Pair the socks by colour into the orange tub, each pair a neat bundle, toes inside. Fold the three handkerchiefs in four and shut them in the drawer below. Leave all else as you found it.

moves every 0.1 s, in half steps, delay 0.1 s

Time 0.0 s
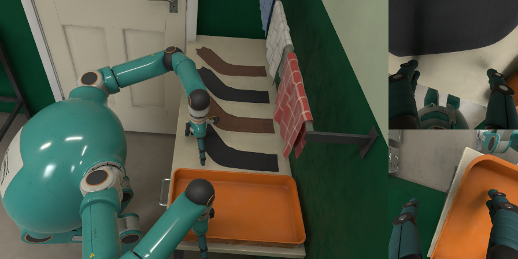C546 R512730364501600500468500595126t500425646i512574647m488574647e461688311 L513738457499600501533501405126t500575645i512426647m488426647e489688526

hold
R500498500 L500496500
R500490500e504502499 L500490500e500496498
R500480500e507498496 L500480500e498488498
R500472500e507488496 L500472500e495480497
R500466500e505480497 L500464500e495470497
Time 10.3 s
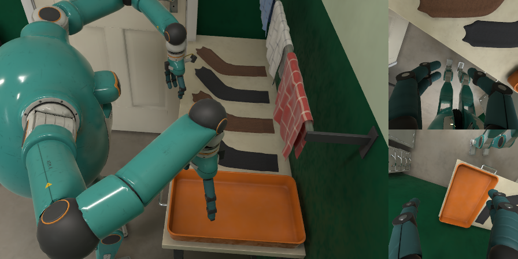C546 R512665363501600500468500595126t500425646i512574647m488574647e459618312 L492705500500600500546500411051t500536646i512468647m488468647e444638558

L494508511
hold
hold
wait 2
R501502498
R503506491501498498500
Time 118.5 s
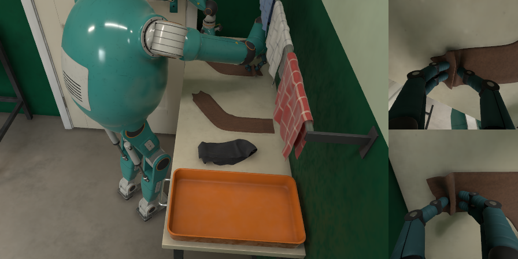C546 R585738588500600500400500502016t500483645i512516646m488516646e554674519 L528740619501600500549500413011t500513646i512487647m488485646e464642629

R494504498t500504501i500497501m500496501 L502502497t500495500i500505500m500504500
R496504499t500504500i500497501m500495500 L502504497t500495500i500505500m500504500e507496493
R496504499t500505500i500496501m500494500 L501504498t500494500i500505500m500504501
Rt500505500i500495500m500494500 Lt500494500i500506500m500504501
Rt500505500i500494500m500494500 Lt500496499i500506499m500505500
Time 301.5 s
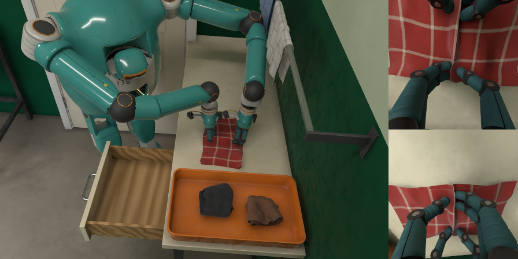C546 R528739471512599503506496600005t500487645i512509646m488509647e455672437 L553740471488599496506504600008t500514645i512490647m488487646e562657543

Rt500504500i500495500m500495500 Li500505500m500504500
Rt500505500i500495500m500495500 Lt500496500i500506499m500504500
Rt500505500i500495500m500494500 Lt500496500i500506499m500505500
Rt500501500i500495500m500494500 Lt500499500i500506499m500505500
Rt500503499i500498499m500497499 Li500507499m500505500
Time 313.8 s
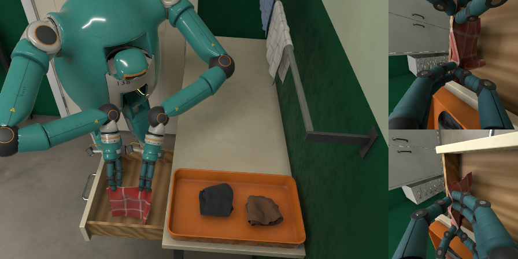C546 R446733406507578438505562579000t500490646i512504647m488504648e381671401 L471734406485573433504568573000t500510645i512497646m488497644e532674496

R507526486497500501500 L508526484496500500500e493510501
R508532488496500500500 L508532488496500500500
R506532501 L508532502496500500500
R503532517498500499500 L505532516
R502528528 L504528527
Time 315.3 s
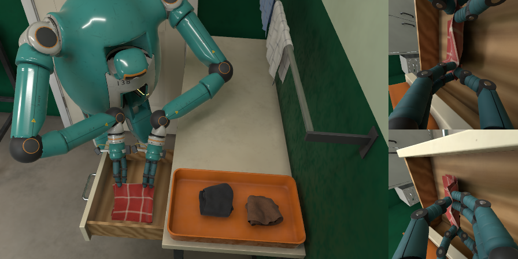C546 R445752425508580441505559581000t500490646i512504647m488504648e387689410 L470754425485575436504566575000t500510645i512497646m488497644e534688509

R487520534509500500500 L490522533510500498500
R488520532512500499500 L491522531513500497500
R488522532514502498500 L491522531514500498500
R489522530516502499500 L489522530516500499500
R488522532518500500500 L488524532518500500500
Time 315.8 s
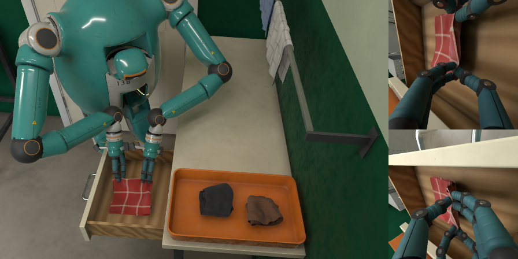C546 R442758434508587451505549587000t500489646i512504647m488504648e385692413 L467760435485582445505556583000t500510645i512497646m488497644e533690509

R489520530521500499500 L491522531521500499500
R489520530523500498500 L491520531521502497500
R489518526523500498500 L491518527521502497500
R490514524521500497500 L493514523523500498500
R493510519517500497500 L495510518519500498500
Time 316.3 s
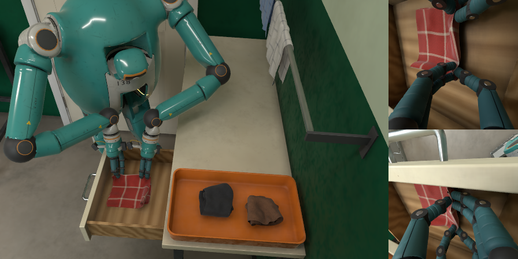C546 R439764443510595470506529595000t500489646i512504646m488504648e379692413 L464765443486592464506537593000t500510645i512497646m488497644e531688505

R496506512513500500500 L498506513512500499500
R497502505 L499504506
hold
hold
L500500500
Rt500523487i500484492m500481490 Lt500480489i500516491m500512494e501492494
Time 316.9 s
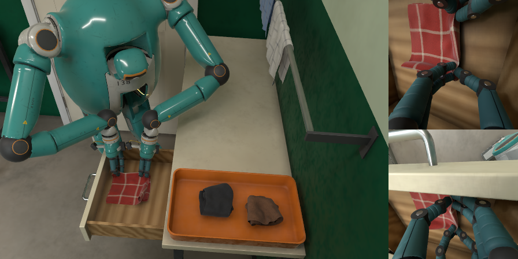C546 R439765445510596475506525597000t500489646i512504646m488504648e378692413 L464766445487593467505534594000t500510645i512497646m488497644e530688504

R500500500502500501500t500515492i500492495m500490494 L500500500503500499500t500488493i500508494m500504497
R500502500504500500500t500499497i500508499m500506498 L500502500504500500500t500503499i500492499m500491501
Rt500488499i500517500m500515499 L500502500504500500500t500513501i500483500m500482502
R500500500504500500500t500485501i500519501m500519500 L500500500504500500500t500516502i500480501m500481503
R502500501505500498500t500488501 L500500500504500500500i500485501m500487501
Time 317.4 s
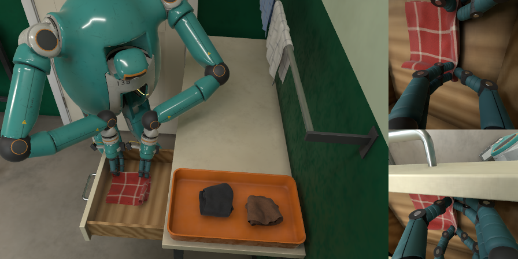C546 R439765445510597478506522597020t500480645i512517646m488516646e377691412 L464767445487595470505530595020t500520645i512483646m488482646e530686502

R501502498505500498500t500495500i500506500m500507500 L499502502504500500500t500505500i500493500m500495500
R500502500504500500500t500499500 L499502502504500500500t500501500i500498500m500499500
R500502500504500500500 L500500500504500500500
R500502500504500500500 L500500500504500500500
R499502502504500500500 L500502500504500500500
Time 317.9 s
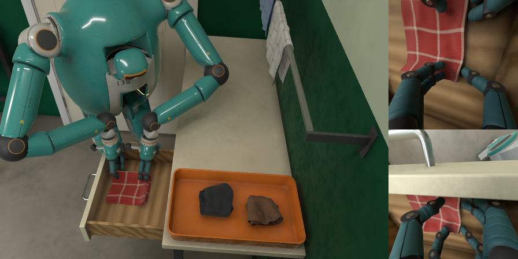C546 R439765445510598482506518598031t500476645i512523646m488523646e375690412 L464767445487596475505526596030t500524646i512477646m488477646e529686501

hold
hold
hold
R500490500 L500490500
R497478501503500499500 L502478501503502499500
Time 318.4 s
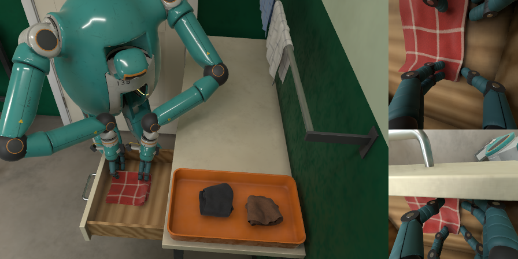C546 R439765445510598483506516598031t500476645i512523646m488523646e375689411 L464766445487596476505525597030t500524646i512477646m488477646e529685501

R496464500 L506464501
R494456499504500500500 L506456501504500500500
R495454497504500500500 L504454497
R496456496 L502456496504500500500
R497456492502500501500 L502456492
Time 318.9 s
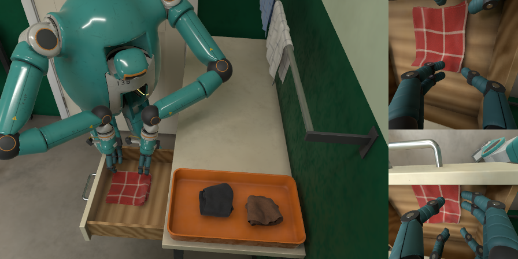C546 R438752445511598486506513599031t500476645i512523646m488523646e373683408 L465754445487597479506522597030t500524646i512477646m488477646e532679499

R496458489504500502500 L502456487503500499500
R497458483 L502458483503500499500
R498458477503500499500 L500460478
R502460474 L500458473502500501500e497468479
R503462472502500501500 L500460473
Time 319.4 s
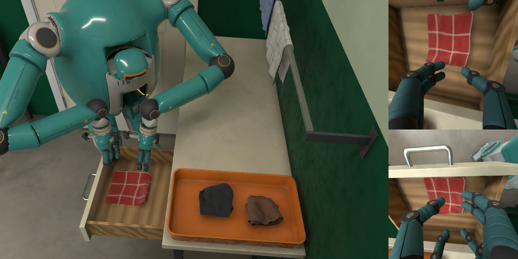C546 R437740439511599489506511599031t500476645i512523646m488523646e371673404 L466742439487597481506520598030t500524646i512477646m488477646e532671494

R503466472502500501500 L498464472503500499500
R503470472 L498470472
R500478478 L497478479
R501486485 L498486486
R502494492 L499492493
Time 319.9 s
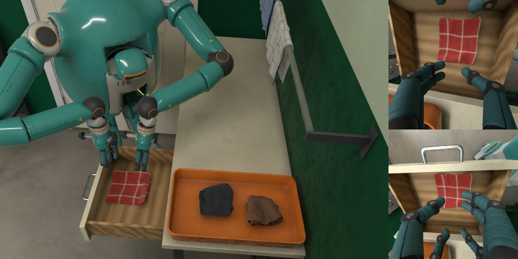C546 R438734433511599489506510599031t500476645i512523646m488523646e368665402 L465736434488598482506519598030t500524646i512477646m488477646e530667490

hold
R500500500 L500500500
hold
R502498496t500499500i500501500m500501500 L504498497t500501500i500499500m500499500
R515486483496502496500 L513482488496504494500
R531472464488504489500 L525464477490510488500
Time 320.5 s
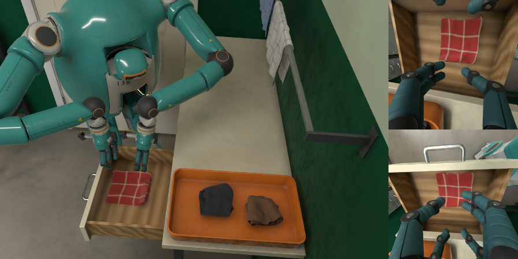C546 R439732431512599488507511599032t500475645i512524646m488524646e369664401 L467734432489598481507520598032t500525646i512476646m488477647e530665489

R542462447480504486500 L538450465485514481500
R550454436477504484500 L545442460482516478500
R552452432476506481500 L546442458483518476500
R550454431474506480500 L547448461483516476500
R549456430473504482500 L546456463486514475500
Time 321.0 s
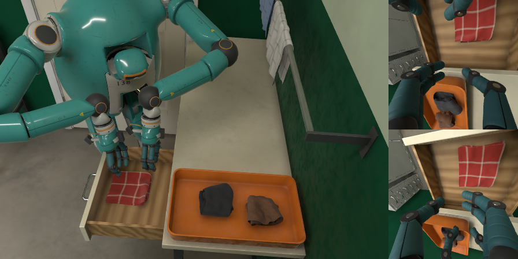C546 R454718412528589464516533593032t500475645i512524646m488524646e371659399 L480718420507594465529531590032t500525646i512476646m488476647e533652488

R548456432474504485500 L542460465488514476500e501456494
R544454435474504485500 L540462469488514476500
R541454436473504482500 L539464471488514476500
R540456439472504484500 L538466474491512478500
R537458440474504485500 L535468475491510478500
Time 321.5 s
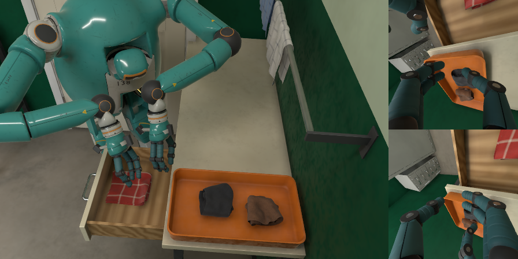C546 R466705394538573443525552582032t500475645i512524646m488524646e375656398 L492707412522586454547532582032t500525646i512476646m488476647e533642487

R534462441474504485500 L531470478492510480500
R531466442473502486500 L530474480494508481500
R530470446472502488500e512500499 L530478481494508481500
R527472446472504488500e512502499 L528478480495508479500
R525474450471502486500e512508499 L528480480495508479500
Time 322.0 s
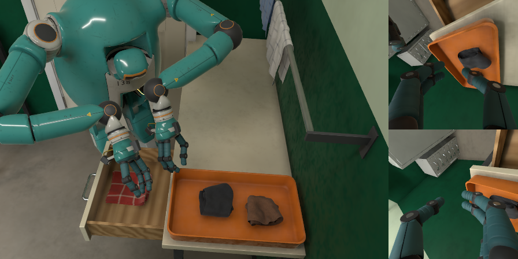C546 R474696379543553427534566567032t500475645i512524646m488524646e378656398 L499701406533579447559527576032t500525646i512476646m488476647e533636487

R522478453472502488500 L526488484496508482500
R521476454471502490500 L526486484496508482500
R519474458471502490500 L525484486496506482500
R517480462473502491500 L522492488496506482500
R516478463473502491500 L517494488496506485500
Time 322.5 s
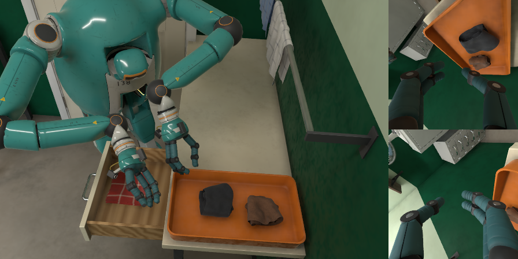C546 R479689366546528415542577548033t500475645i512524646m488524646e382660398 L507697402542570442568519571032t500525646i512476646m488476647e533634487

R514478467472502493500 L516494490497504487500
R513478471471502495500 L515494492498504490500e494488499
R512476472471500495500 L513496493498502490500e494490499
R511476474471500495500 L509496496499502493500
R509482478473502495500 L505502498500502496500
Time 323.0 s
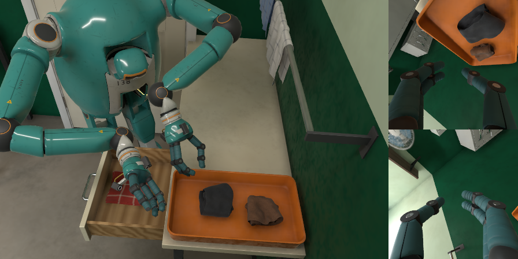C546 R483681357545499411547585523033t500475645i512524646m488524646e385663398 L511696400546565439572513568032t500525646i512476646m488476647e532632487

R510476480473502495500 L505498498
R510476485472500497500 L504498497499500497500
R509478487471500499500 L504498497500500496500
R508480488471500499500 L503500499
R508482493473502500500 L503500499499502497500
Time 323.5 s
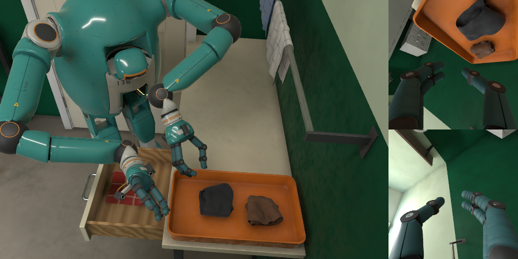C546 R486675354544474414549587499033t500475645i512524646m488524646e389665399 L512695399548563439573511568032t500525646i512476646m488476647e531632486

R509484496473502500500 L505498498
R510486498473500500500 L504498497499500497500
R507488499472500502500 L503498499
R508490502472500502500
R509492505473500504500 L503500499501500498500
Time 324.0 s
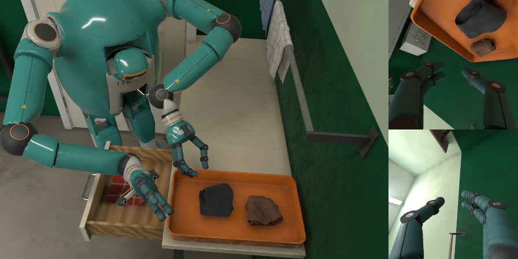C546 R488671354544455422548585478033t500475645i512524646m488524646e394668400 L512695399549562438573510568032t500525646i512476646m488476647e532632486

R510496507475500505500e520500501
R512498508473500504500 L501500498
R512498511473500504500 L501498498498502499500
R511502510477500506500
R510504512479500507500
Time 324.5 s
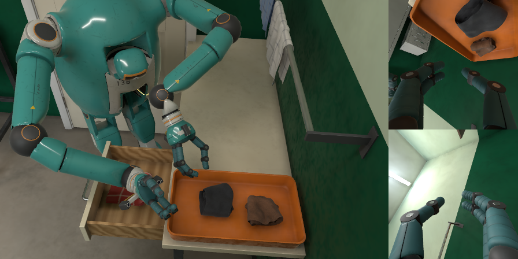C546 R491670357547439436543579456033t500475645i512524646m488524646e399669401 L513695399549561438574509567032t500525646i512476646m488476647e532632486

R507504508484500505500
R505502507489500504500
R503502504
hold
R500500500500500500500
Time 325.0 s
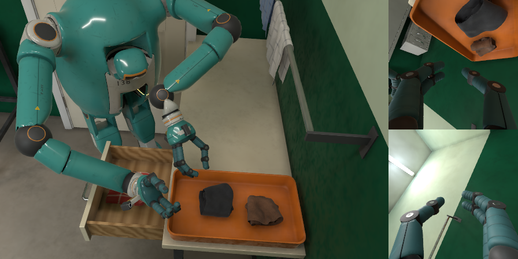C546 R492670358549436441541577450033t500475645i512524646m488524646e400670401 L513695399549561438574509567032t500525646i512476646m488476647e532632486

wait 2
B498499506
B495498516
B491497527
B487495537
B483494547
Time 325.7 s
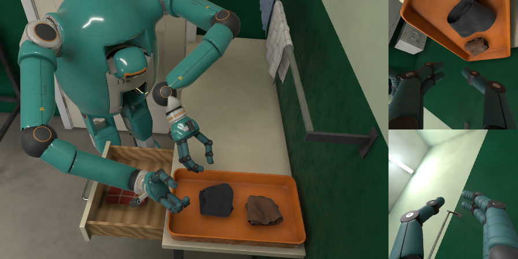C546 R503670367554436446545577455033t500475645i512524646m488524646e406670401 L520695409554561443567509574032t500525646i512476646m488476647e530632496

B481493556
B479491563
B477490569
B476490573
B475490576
